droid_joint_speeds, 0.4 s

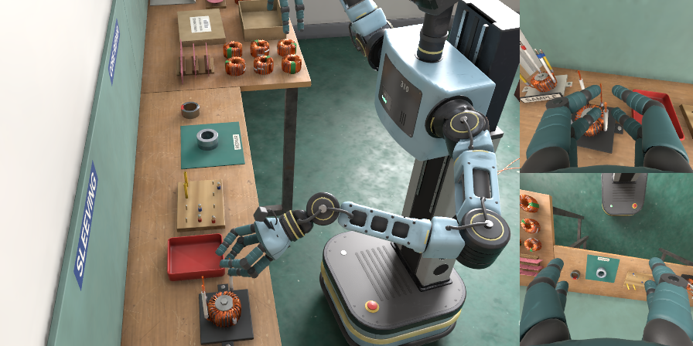R joints -24 147 68 81 -39 115 139, 372 -176 1193, 0 0 -100, 0 100 0, 112, tips 19 -66 131, 19 66 131, -19 66 131, -19 -66 131. L joints 66 69 -64 104 36 -44 142, 658 337 938, 91 0 -42, 0 -100 0, 14, tips 19 15 131, 19 -15 131, -19 -15 131, -19 15 131. Torso joints 561. Base. Camera 792 1031 1817, -21 -71 -67, -96 29 -1

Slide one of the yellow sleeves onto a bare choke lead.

[0.00, 0.00, 0.00, -0.01, 0.00, 0.00, -0.01, 0.00, 0.000, 0.000, 0.000, 0.000, 0.000, 0.000, 0.000, 0.000, 0.000, 0.000, 0.000, 0.000, 0.00, -0.03, -0.02, 0.36, -0.22, -0.17, 0.27, 0.88, 0.000, 0.000, 0.000, 0.000, 0.000, 0.000, 0.000, 0.000, 0.000, 0.000, 0.000, 0.000, -0.001, 0.000, 0.000, 0.000]
